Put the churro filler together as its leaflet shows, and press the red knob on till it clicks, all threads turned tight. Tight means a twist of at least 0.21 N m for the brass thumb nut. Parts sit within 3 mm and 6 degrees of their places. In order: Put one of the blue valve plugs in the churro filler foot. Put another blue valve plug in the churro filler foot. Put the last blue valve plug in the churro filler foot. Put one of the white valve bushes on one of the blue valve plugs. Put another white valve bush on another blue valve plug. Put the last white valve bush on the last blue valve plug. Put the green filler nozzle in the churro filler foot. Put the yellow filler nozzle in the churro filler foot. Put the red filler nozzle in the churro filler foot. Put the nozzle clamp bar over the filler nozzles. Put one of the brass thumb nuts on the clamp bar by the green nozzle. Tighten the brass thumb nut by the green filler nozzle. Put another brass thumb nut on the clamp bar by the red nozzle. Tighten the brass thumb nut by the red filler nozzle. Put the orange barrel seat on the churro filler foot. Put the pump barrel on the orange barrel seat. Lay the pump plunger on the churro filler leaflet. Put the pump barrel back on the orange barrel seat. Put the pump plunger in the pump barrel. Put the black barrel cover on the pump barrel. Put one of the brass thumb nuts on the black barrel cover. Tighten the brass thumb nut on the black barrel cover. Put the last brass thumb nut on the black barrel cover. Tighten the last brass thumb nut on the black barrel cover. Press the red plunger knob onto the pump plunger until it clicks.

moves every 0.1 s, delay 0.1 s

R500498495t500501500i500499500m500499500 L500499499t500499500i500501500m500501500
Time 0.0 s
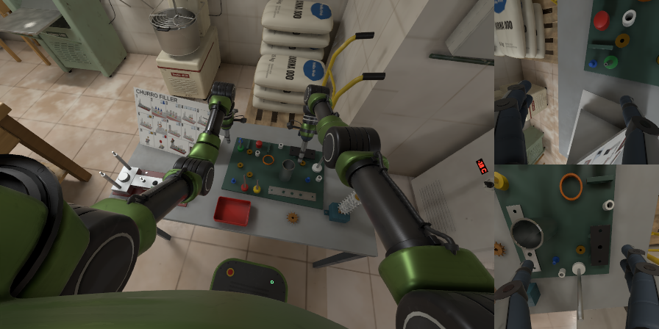C559 R562685383500600500521500598126t500425646i512574647m488574647e561598319 L483684414510588547481548414126t500575645i512426647m488426647e462630318 E512559

R500498499503495502500t500505500i500495500m500495500 L499494498506500499500t500495500i500505500m500505500
R500498505506487505500t500506500i500495500m500495500 L497485498515500497500t500494500i500506500m500506500
R498498510510478509500t500509500i500492500m500492500 L495478486523499495500
R495496514512471511500t500512503i500491502m500491502 L492474468527500494500t500496500i500504500m500504500
R492495515513467511500t500502500i500498500m500498500 L491475449526500495500t500495500i500505500m500505500
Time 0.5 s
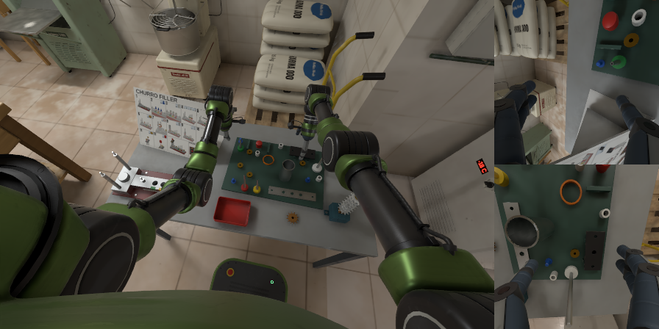C559 R561685386494600506507495600114t500434646i512565647m488565647e561600318 L482680413513579559483561422119t500569646i512432647m488432647e461636312 E512559

R489492515514464511500t500503499i500492499m500492499 L490477435522501496500
R487489513513463510500t500507498i500492499m500492499 L491480429517501497500t500496500i500504500m500504500
R486487511513462508500t500509499i500491499m500491499 L490484426513501497500t500496500i500504500m500504500
R486485509512462507500t500510500i500491500m500491500 L490486426510501498500t500496500i500504500m500504500
R486483508512461505500t500510500i500492500m500492500 L490487426507501498500t500496500i500504500m500504500
